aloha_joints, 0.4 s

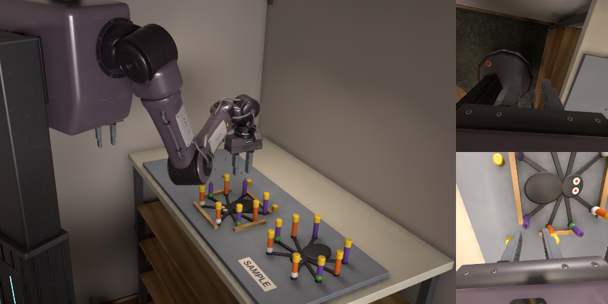R joints 17 7 -21 87 49 -106 87, 507 -191 106, -1 0 -100, -90 43 1, 34. L joints -19 13 -8 128 29 -109 53, 334 240 136, 0 0 -100, 93 -36 0, 34. Torso joints 842. Base. Camera -590 -898 745, 75 52 -40, 59 -81 4
[-0.339, 0.220, -0.139, 2.235, 0.503, -1.897, 0.929, 0.31, 0.299, 0.118, -0.365, 1.517, 0.847, -1.858, 1.511, 0.31, 0.842, 0.000, 0.000, 0.000]

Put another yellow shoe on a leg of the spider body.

[-0.342, 0.220, -0.139, 2.238, 0.503, -1.897, 0.929, 0.31, 0.507, -0.075, -0.214, 1.104, 0.765, -1.627, 1.475, 0.31, 0.842, 0.000, 0.000, 0.000]
